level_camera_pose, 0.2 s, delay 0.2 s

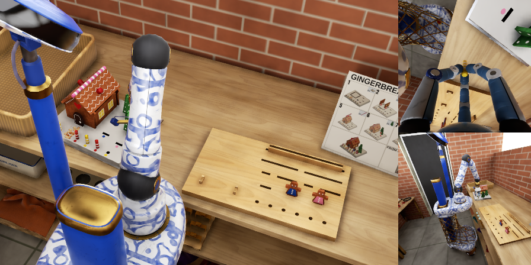R -140 1290 1181, 1 100 -1, 46 0 89, 7, tips 0 -12 146, 10 6 146, -9 5 146. Base. Camera 2216, 2 72 70, 100 -3 0
R465823545501600499546500589007t500500500i500500500m500500500 B500500500

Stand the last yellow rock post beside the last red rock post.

R441824555501600499547500588000t500509495i488493493m511494494
